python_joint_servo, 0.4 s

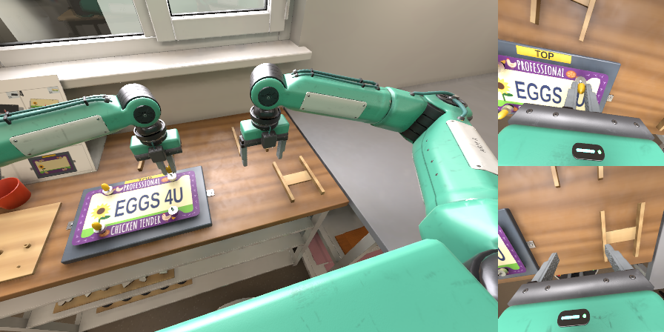R joints 83 43 -76 118 89 -100 74, 500 -168 117, 0 0 -100, 0 -100 0, 92. L joints 92 31 -93 103 90 -88 72, 562 95 82, 1 0 -100, 1 -100 0, 15. Torso joints 514. Base. Head -16 48. Camera 131 -22 523, 64 -18 -75, -28 -96 0
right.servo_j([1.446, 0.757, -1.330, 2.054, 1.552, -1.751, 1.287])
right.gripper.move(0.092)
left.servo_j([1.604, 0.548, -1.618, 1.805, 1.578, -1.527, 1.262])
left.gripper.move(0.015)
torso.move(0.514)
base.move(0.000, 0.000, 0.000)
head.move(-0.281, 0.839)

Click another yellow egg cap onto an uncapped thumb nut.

left.servo_j([1.603, 0.553, -1.619, 1.809, 1.577, -1.527, 1.260])
left.gripper.move(0.007)
base.move(0.000, 0.000, 0.001)
head.move(-0.282, 0.838)
